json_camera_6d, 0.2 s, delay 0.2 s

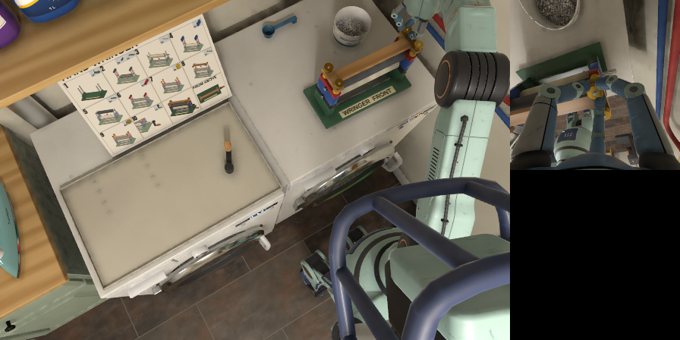R 432 -401 1090, 0 29 96, 94 33 -10, 17, tips 0 -16 144, 15 0 144, -10 15 144. Base. Camera 1125, 0 -29 -96
{"arm": {"position": [0.432, -0.401, 1.090], "rotation": [0.342, -0.899, 0.275, 0.940, 0.328, -0.096], "gripper": 0.017, "thumb": [0.000, -0.016, 0.144], "index": [0.015, 0.000, 0.144], "middle": [-0.010, 0.015, 0.144]}, "base": [0.000, 0.000, 0.000]}

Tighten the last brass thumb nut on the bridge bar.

{"arm": {"position": [0.433, -0.400, 1.088], "rotation": [0.347, -0.897, 0.273, 0.938, 0.334, -0.095], "gripper": 0.019, "thumb": [0.000, -0.018, 0.144], "index": [0.017, 0.001, 0.144], "middle": [-0.012, 0.016, 0.144]}, "base": [0.000, 0.000, 0.000]}
